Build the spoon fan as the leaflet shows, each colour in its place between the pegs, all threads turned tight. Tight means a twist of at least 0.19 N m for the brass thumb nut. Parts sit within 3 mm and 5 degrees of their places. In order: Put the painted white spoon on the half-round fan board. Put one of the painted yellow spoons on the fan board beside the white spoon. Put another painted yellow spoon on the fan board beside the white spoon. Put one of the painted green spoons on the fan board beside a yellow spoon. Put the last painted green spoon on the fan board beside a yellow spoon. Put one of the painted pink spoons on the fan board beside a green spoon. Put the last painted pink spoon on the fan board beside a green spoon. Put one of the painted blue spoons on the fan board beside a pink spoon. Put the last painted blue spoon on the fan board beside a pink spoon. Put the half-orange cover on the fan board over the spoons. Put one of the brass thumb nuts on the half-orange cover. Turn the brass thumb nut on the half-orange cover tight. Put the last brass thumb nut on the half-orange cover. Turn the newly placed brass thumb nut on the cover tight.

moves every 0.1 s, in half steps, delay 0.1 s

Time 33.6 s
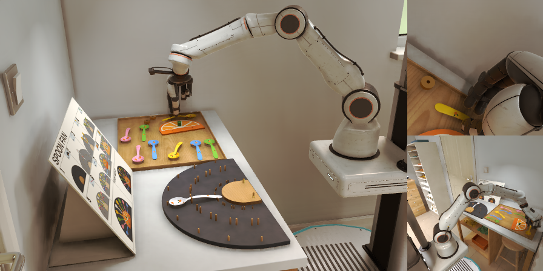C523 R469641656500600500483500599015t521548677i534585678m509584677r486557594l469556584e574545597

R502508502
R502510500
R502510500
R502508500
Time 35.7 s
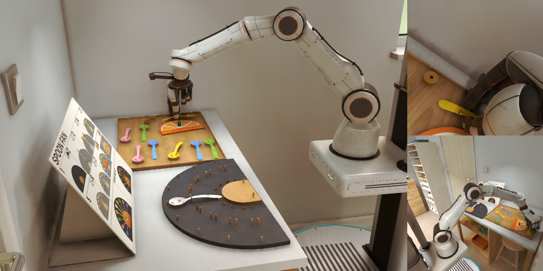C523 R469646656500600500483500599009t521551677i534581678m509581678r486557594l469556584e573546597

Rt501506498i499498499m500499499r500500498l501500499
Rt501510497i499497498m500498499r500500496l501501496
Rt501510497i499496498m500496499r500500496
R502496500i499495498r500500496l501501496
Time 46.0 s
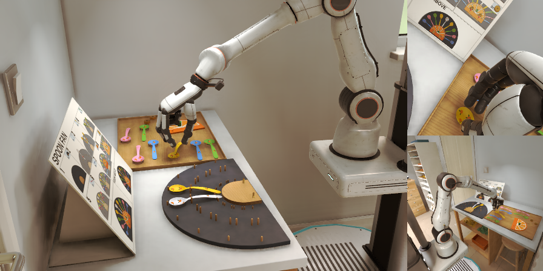C523 R479635564500600498402500479019t521546676i533586678m509587678r486557594l470555585e603526579

R484520561504534501500
R488524546504528499500
R492522531502520502500
R496516519502512502500
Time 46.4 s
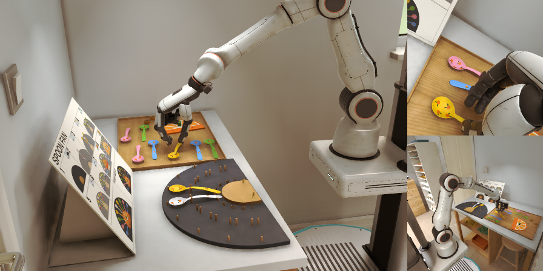C523 R475640576500600498400500503019t521546676i533586678m509587678r486557594l470555585e600527580

R499506508
hold
hold
hold
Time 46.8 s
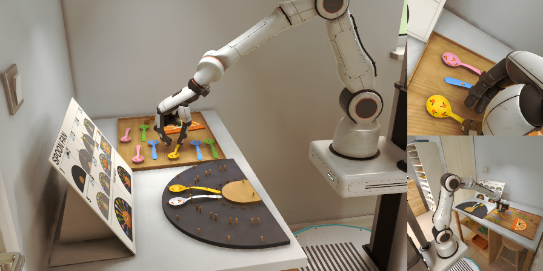C523 R474641578499600499400500506019t521546676i533586678m509587678r486557594l470555585e599527580

R504500503
R507502507
R509502509500502500500
R509502507
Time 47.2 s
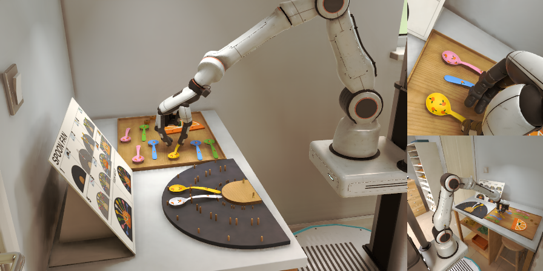C523 R475642579499600500400500507019t521546676i533586678m509587678r486557594l470555585e599527580

R507502507
R507502509500502500500
R509502509
R507506505
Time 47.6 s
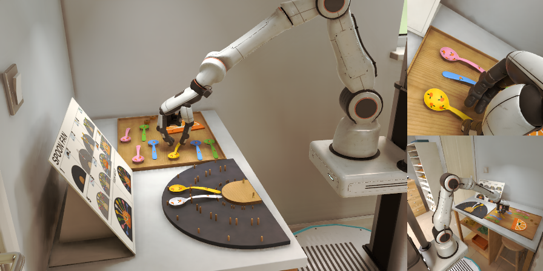C523 R476643580499600499400499508019t521546676i533586678m509587678r486557594l470555585e600527580

R504510501
R502510500
R502508500
R502508500
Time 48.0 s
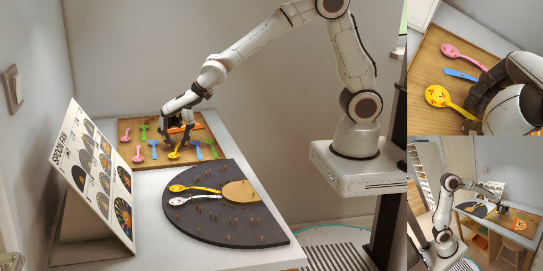C523 R477645581500600499400500508019t521546676i533586678m509587678r486557594l470555585e599527581

R502510500
R502510500
R502510500
R502498500
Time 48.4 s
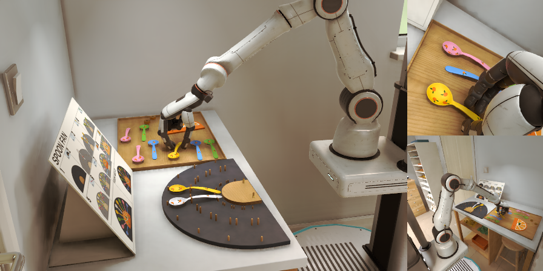C523 R477647581500600500400500508019t521546676i533586678m509587678r486557594l470555585e598528581

R502498502
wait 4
R500498500
R500496500t500502500i500497500m500498500
R500496500t500504500i500495500m500496500
